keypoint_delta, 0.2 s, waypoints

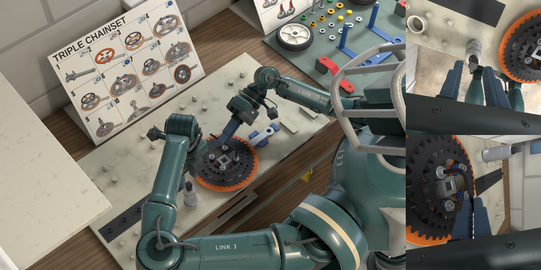R 7 1259 890, -59 47 -65, -31 -88 -35, 4. L -87 1192 726, 0 100 0, 69 0 73, 30. Base. Camera 1347, -3 81 58, 100 4 0

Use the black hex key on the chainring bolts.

R516501494479496520480504525 L501500501499500498498499499 B499500500
